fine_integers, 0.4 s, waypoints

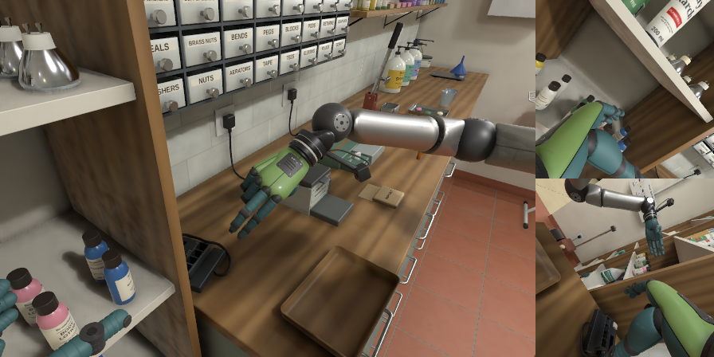R 511 200 157, 33 40 -86, -48 85 21, 96, tips 15 -12 123, 24 105 124, 6 106 125, -10 40 67, -22 39 59. L 364 491 282, 69 -71 -11, -72 -70 2, 96, tips 15 12 123, 21 -106 124, 4 -106 125, -13 -107 122, -28 -104 102. Camera 133 433 518, 70 -48 -53, -55 -84 3
51072,20009,15661,-6110,26038,4513,9600,1505,-1229,12299,2377,10540,12433,616,10630,12534,-972,3982,6673,-2164,3929,5945,36356,49093,28157,18602,-7646,16492,9600,1502,1195,12310,2112,-10563,12425,395,-10616,12531,-1257,-10692,12153,-2815,-10435,10223

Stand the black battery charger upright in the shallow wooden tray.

55375,27345,8713,-8190,24343,2414,9600,1492,-1200,12307,2379,10442,12483,543,10631,12533,-975,3984,6656,-2148,3931,5939,36356,49115,28149,18588,-7643,16492,9600,1502,1195,12310,2112,-10563,12425,395,-10616,12531,-1257,-10692,12153,-2815,-10435,10223
